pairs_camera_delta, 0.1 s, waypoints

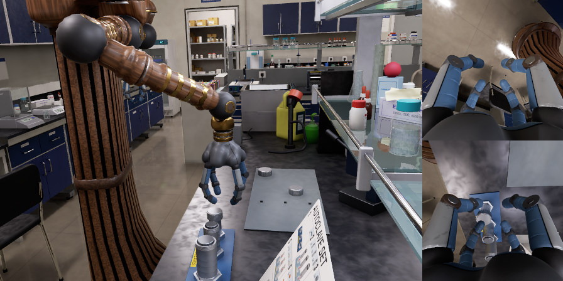R 44 170 1093, 4 96 27, 54 21 -82, 65, tips 0 -42 178, 42 0 178, 0 42 179, -42 0 179. L -469 -260 2161, 4 96 28, 92 7 -38, 60, tips 0 40 179, 39 0 178, 0 -39 178, -39 0 178. Base. Camera 606, -4 -96 -27

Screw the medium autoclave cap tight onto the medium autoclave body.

R: position x=+22 y=-5 z=+21 rotation rx=-0.3 ry=-8.4 rz=-2.4 grip=+1 thumb thumb_x=+0 thumb_y=+0 thumb_z=+0 index index_x=+1 index_y=+0 index_z=+0 middle middle_x=+0 middle_y=+1 middle_z=+0 ring ring_x=-1 ring_y=+0 ring_z=+0 | L: position x=+0 y=+0 z=+0 rotation rx=+0.0 ry=+0.2 rz=+0.1 grip=-1 thumb thumb_x=+0 thumb_y=+0 thumb_z=+0 index index_x=+0 index_y=+0 index_z=+0 middle middle_x=+0 middle_y=+0 middle_z=+0 ring ring_x=+0 ring_y=+0 ring_z=+0 | base forward=+0 left=+0 turn_left=+0.0
